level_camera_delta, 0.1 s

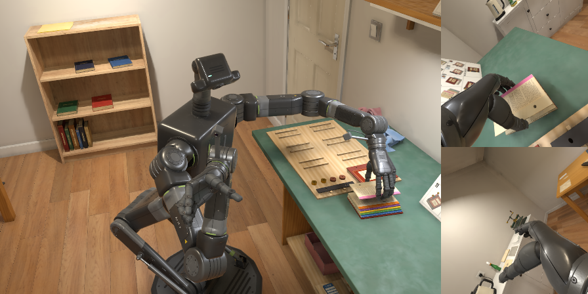R -49 565 695, 38 -4 -92, -92 0 -39, 96, tips 15 -12 123, 21 106 124, 4 106 125, -13 107 122, -28 104 102. L 488 889 1148, -4 100 -1, -12 1 99, 84, tips 16 2 124, 21 -98 126, 4 -96 125, -13 -95 121, -27 -93 108. Base. Camera 955, -3 51 86, 100 6 0

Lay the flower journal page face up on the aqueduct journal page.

R500500500500500500500 L500505500500500500485t499496501i500500500m500502500r500502500l500498499 B500500500
